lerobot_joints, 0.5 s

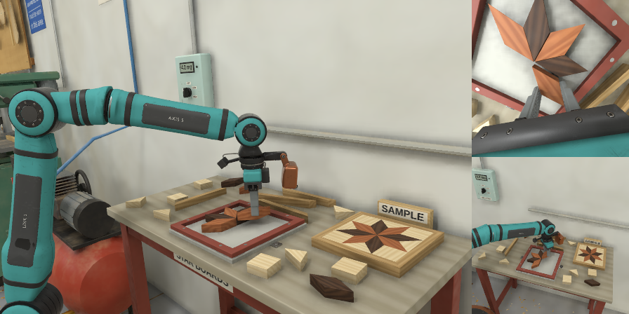R joints 14 8 96 0 76 6, 714 -168 906, 0 0 -100, 34 94 0, 37. Camera 397 -1138 1291, 26 94 -22, 96 -28 -7
{"j1.pos": 14.5, "j2.pos": 8.0, "j3.pos": 96.1, "j4.pos": 0.0, "j5.pos": 75.6, "j6.pos": 5.6, "grip.pos": 34}

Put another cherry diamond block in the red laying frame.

{"j1.pos": 14.3, "j2.pos": 8.1, "j3.pos": 97.7, "j4.pos": 0.0, "j5.pos": 73.8, "j6.pos": 5.7, "grip.pos": 25}
